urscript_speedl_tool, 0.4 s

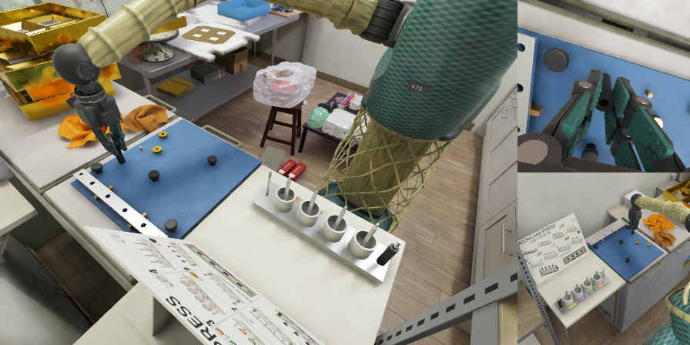R -387 491 558, 0 100 1, 58 -1 82, 15. Camera 567, 5 72 69, 100 -7 0

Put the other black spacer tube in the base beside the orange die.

speedl(in_tool([0.001, 0.001, -0.029, 0.00, 0.00, 0.00]), a=5)
rq_move(255)
